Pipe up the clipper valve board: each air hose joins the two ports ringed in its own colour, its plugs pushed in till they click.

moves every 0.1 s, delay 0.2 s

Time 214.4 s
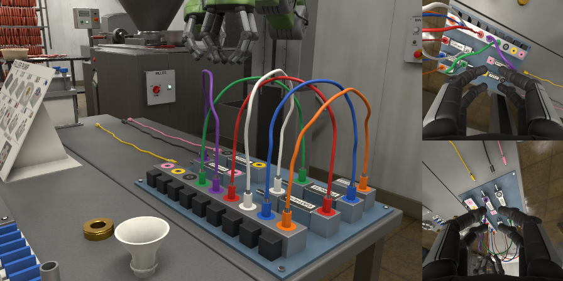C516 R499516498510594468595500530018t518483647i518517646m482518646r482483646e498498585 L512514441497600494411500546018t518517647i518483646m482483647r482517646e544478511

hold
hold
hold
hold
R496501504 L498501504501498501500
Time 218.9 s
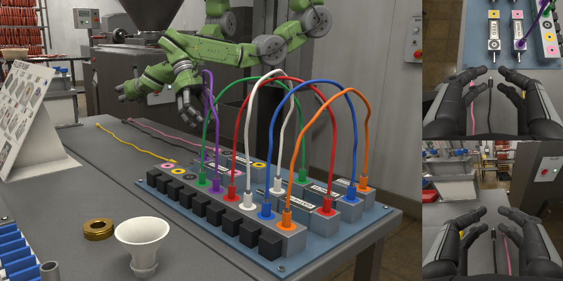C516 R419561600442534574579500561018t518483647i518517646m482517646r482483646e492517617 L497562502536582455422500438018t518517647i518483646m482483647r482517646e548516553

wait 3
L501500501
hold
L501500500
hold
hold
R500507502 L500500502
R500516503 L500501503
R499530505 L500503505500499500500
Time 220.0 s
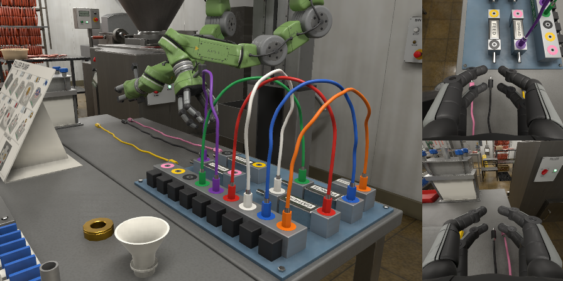C516 R419562600442534574579500561018t518483647i518517646m482517646r482483646e492517617 L497562502536582455422500438018t518517647i518483646m482483647r482517646e548516553

R497538506 L500504506
R497539507e494510493 L499504506e499500500
R498533505 L499503505
R500523503
R501514502 L501500502
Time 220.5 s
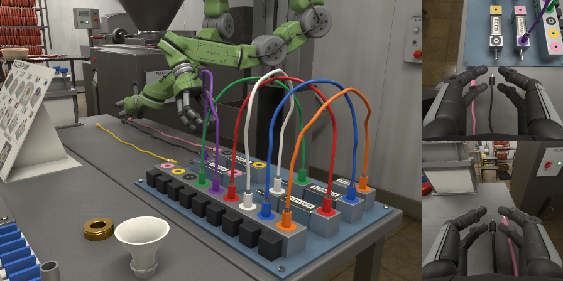C516 R417581603443534575579500561018t518483647i518517646m482517646r482483646e489522613 L496565504536582455422500437018t518517647i518483646m482483647r482517646e547516554

R501508501
R501504501
R501502500
Rm500499500 L500500500
hold
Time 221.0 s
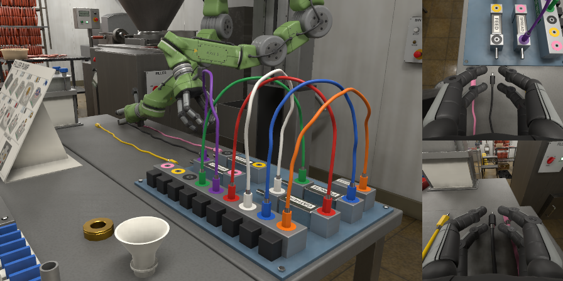C516 R417584603442534574579500561018t518483647i518517646m482518646r482483646e489524612 L496565504536582455422500437018t518517647i518483646m482483647r482517646e548516554

hold
Rt500503500i500498500m500497500r500502500
Rt500505500i500496500m500495500r500504500
Rt500505500r500504500
Rt500505500i500496500m500494499r500504500
R501501501t500505500i500496500m500493499r500504500
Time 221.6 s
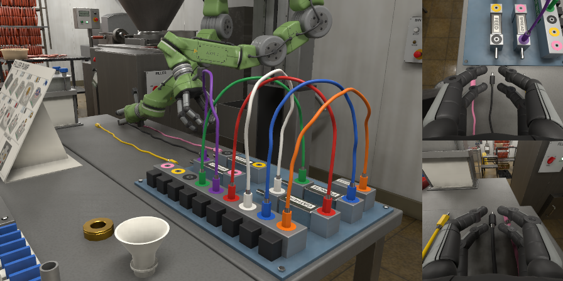C516 R417584603443534574579499561013t518486647i518515646m482517647r482485646e489524612 L496565504536582455422500437018t518517647i518483646m482483647r482517646e547516554

Rt500505500i500496500r500504500
Rt500505500i500496500m500498499r500505500
Rt500505500i500496500m500499499r500505500
Rt500505500i500496500r500505500
Rt500505500i500495500r500505500
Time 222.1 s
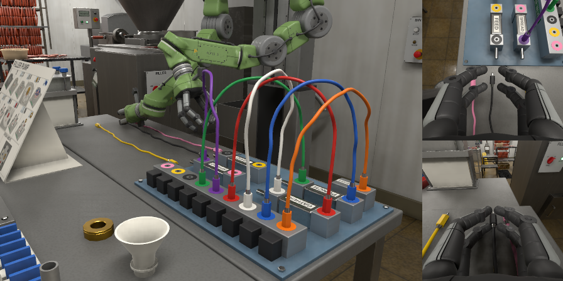C516 R417584603443534574579499561000t518494647i518509646m482516647r482491647e489524612 L496565504536582455422500437018t518517647i518483646m482483647r482517646e547516554

Rt500505500i500495500m500499500r500505500
Rt500504499i500493499r500501499
Ri500492499
Rt500504498i500495498m500497499r500503499
Rt500516491i500478488m500480491r500520490
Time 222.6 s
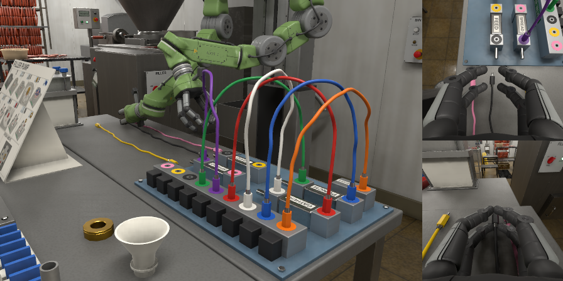C516 R417584603442534574579499561000t518496648i518508649m482517647r482494647e489524612 L496565504536582455422500437018t518517647i518483646m482483647r482517646e547516554

Rt500530480i500460470m500461476r500539473
Rt500541466i500448448m500447456r500550451
Rt500542463i500447444m500446452r500550446
hold
Ri500447445
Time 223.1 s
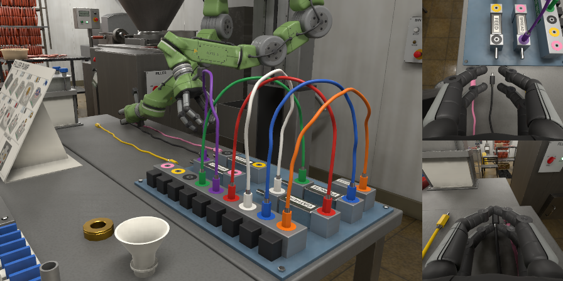C516 R417584603443534574579499561000t518499646i518507647m482516646r482497646e489524612 L496565504536582455422500437018t518517647i518483646m482483647r482517646e547516554

Rt500540465
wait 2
R501498501497500498500 L501501501
R500495502493500495500 L501503501499500499500
R499491503487500491500 L500506501498500498500
R499486503482500488500 L500508502497500498500
R499484503480500485500 L501510502497500498500
R499484503480500484500 L501511502496500498500
